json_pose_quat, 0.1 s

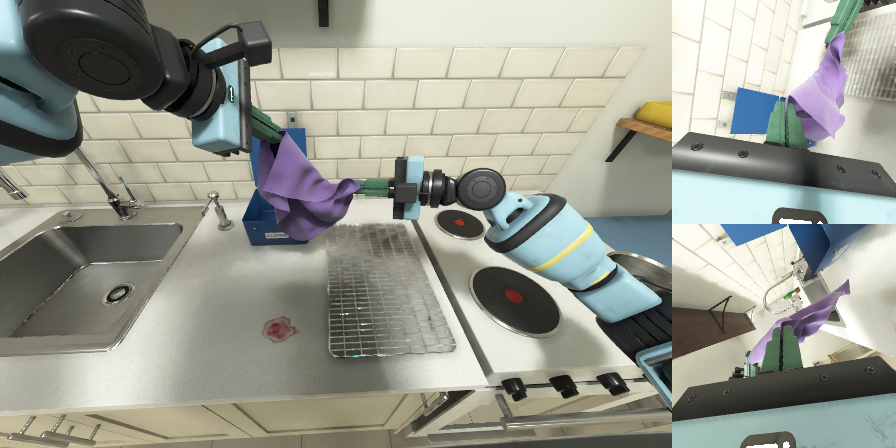R 543 -67 1170, 34 93 -15, -31 -4 -95, 2. L 523 79 1285, 70 -40 -60, -65 0 -76, 2. Base. Head -3 40. Camera 151 -4 1405, 76 -4 -64, -5 -100 0
{"right": {"position": [0.543, -0.067, 1.170], "rotation": [0.651, -0.721, 0.236, -0.026], "gripper": 0.002}, "left": {"position": [0.523, 0.079, 1.285], "rotation": [0.158, -0.569, 0.689, -0.420], "gripper": 0.002}, "base": [0.000, 0.000, 0.000], "head": [-0.048, 0.700]}

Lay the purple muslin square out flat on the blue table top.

{"right": {"position": [0.544, -0.071, 1.184], "rotation": [0.629, -0.733, 0.246, -0.082], "gripper": 0.000}, "left": {"position": [0.524, 0.078, 1.276], "rotation": [0.142, -0.564, 0.692, -0.428], "gripper": 0.000}}
